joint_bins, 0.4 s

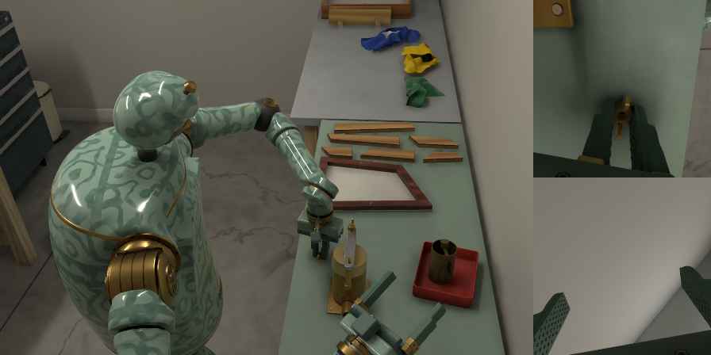R joints 11 65 -15 120 55 23 -14, 507 -279 356, 75 51 42, -49 86 -17, 106. L joints 77 44 -100 109 -136 88 -74, 405 193 15, -1 1 -100, -89 46 1, 16. Torso joints 375. Base. Camera 282 -943 1104, 0 81 -59, 100 -4 -7

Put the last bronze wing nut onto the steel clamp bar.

128 128 129 128 129 128 128 246 149 136 142 148 138 158 133 0 127 128 128 128
